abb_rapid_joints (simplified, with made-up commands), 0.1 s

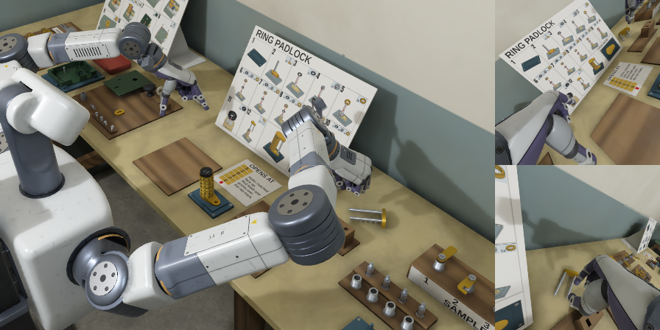R joints 127 39 -123 98 74 -81 111, 633 -265 101, 19 6 -98, 61 -79 6, 9, tips 15 29 123, 15 62 125, 7 44 74, -10 40 65, -21 39 59. L joints 114 65 -97 112 98 -62 25, 519 220 108, -6 -14 -99, -90 45 -1, 71, tips 15 12 123, 15 -105 124, 6 -44 74, -10 -40 66, -21 -39 59. Torso joints 514. Base. Camera -173 -817 952, 51 57 -64, 76 -65 1
T_ROB_R: MoveAbsJ [126.7,39.1,-122.6,97.6,74.4,-81.0,111.3], v10, fine, tool0;
T_ROB_R: g_MoveTo 8.7;
T_ROB_R: Set_thumb [15.2,29.2,123.4];
T_ROB_R: Set_index [15.4,62.2,124.6];
T_ROB_R: Set_middle [6.6,43.6,73.6];
T_ROB_R: Set_ring [-9.9,40.3,65.5];
T_ROB_R: Set_little [-21.1,39.1,59.0];
T_ROB_L: MoveAbsJ [113.8,65.3,-96.7,111.8,98.4,-62.4,24.8], v10, fine, tool0;
T_ROB_L: g_MoveTo 71.3;
T_ROB_L: Set_thumb [14.9,11.9,122.7];
T_ROB_L: Set_index [14.9,-105.3,123.8];
T_ROB_L: Set_middle [6.0,-43.5,73.9];
T_ROB_L: Set_ring [-9.9,-40.3,65.9];
T_ROB_L: Set_little [-21.2,-39.2,59.3];
Set_torso [514.2];
Set_base [0.0,0.0,0.0];

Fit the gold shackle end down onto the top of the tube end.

T_ROB_R: MoveAbsJ [124.0,41.5,-124.0,90.5,71.1,-74.7,105.3], v400, fine, tool0;
T_ROB_R: g_MoveTo 10.5;
T_ROB_R: Set_thumb [15.2,28.1,124.5];
T_ROB_R: Set_index [15.1,64.8,125.7];
T_ROB_R: Set_middle [5.5,43.6,74.6];
T_ROB_R: Set_little [-20.6,39.1,59.5];
T_ROB_L: MoveAbsJ [113.8,65.3,-96.7,111.8,98.5,-62.5,24.8], v10, fine, tool0;
T_ROB_L: Set_thumb [15.4,11.5,123.0];
T_ROB_L: Set_index [14.9,-105.2,123.7];
T_ROB_L: Set_middle [6.0,-43.8,73.6];
T_ROB_L: Set_ring [-10.0,-40.5,65.3];
T_ROB_L: Set_little [-21.2,-39.5,60.0];
Set_base [0.0,-0.2,0.0];
